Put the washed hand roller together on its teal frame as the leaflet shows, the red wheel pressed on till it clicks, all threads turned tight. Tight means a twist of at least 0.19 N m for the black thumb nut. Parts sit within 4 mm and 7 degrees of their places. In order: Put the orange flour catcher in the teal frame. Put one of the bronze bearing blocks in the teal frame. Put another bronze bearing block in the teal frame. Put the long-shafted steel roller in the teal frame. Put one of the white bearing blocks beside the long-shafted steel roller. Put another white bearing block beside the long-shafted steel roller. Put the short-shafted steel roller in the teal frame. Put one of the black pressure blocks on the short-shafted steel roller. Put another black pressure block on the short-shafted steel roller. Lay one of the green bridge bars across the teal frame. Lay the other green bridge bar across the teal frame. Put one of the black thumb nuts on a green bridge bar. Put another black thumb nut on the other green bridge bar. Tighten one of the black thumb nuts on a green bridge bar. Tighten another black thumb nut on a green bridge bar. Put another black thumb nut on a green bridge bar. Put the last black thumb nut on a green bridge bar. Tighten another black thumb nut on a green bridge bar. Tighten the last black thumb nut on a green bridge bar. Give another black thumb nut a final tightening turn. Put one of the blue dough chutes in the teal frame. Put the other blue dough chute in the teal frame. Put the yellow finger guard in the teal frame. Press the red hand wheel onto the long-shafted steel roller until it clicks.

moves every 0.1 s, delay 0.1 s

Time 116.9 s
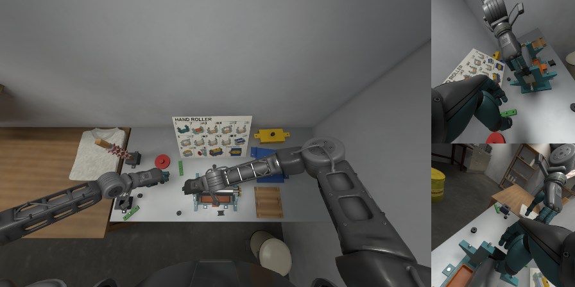C569 R475691259499600497400499494033t515523624i524570625m506571625r490541566e578600277 L434681270501600500412500453035t515478625i524429625m506428625r490460566e359576214 E500569

R503494500 L510496500500501500500
R508488500 L524491501500504500500t500500499
R524488500500502500500 L537488500500512500500
R543493500500506500500 L543490496500520500500
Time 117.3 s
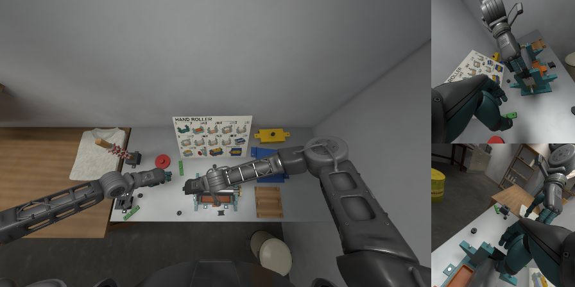C569 R477688259499600497400499494033t515523624i524570625m506571625r490541566e580599277 L438679270501600499411500455036t515479625i524428625m506428625r490460566e359578215 E500569

R558496499500511500500e562500474 L548493490500527500500
R565497499500515499500e569500463 L550495487500531500500
R568496499501517499500e569496455 L550498483500533500500e520528537
R569496499501517499500e565489449 L549501480500533500500e525529540
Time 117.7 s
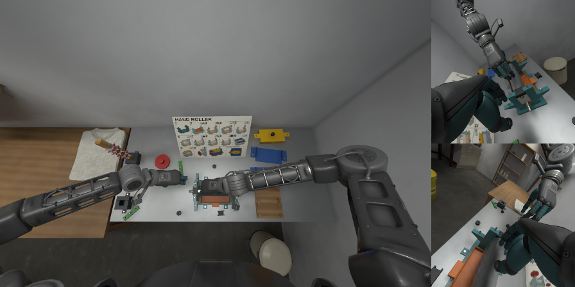C569 R502685259499600497401499511033t515523624i524570625m506571625r490541566e611597263 L460675266500600500400500495036t515479624i524428625m506428625r490460566e366591230 E500569

R568496500500517499500e559483446 L548504477500533500500
R568496501500517499500e552478443 L546507475500532500500
R567495502500518499500e545473441 L544511473500532500500
R567494502500518499500e537469441 L542514471500533500500
